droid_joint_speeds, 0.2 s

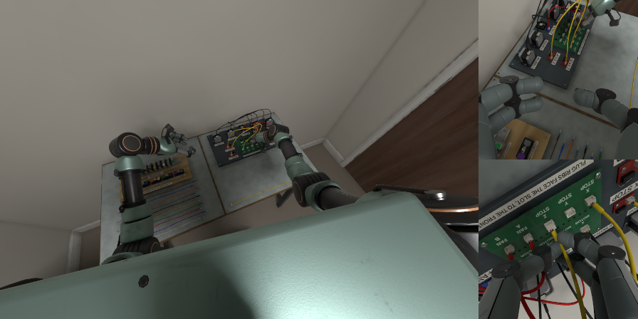R joints 26 6 54 30 -54 -92, 651 -221 61, 47 31 -83, 11 91 40, 0, tips 0 -3 144, 12 7 147, -12 2 145. L joints 12 3 106 43 -88 40, 548 100 269, 38 -64 -67, -86 -50 0, 29, tips 0 24 129, 12 -22 130, -12 -23 131. Torso joints 889. Base. Camera 118 -14 812, 50 -11 -86, -22 -98 0

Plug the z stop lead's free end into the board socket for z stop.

[0.00, 0.00, 0.00, 0.00, 0.00, 0.00, 1.00, 0.000, 0.028, -0.014, 0.000, -0.015, -0.012, 0.000, -0.022, -0.009, 0.00, 0.00, 0.00, 0.00, 0.00, 0.00, 0.77, 0.000, 0.000, 0.000, 0.000, 0.000, 0.000, 0.000, 0.000, 0.000, 0.000, 0.000, 0.000, 0.00]
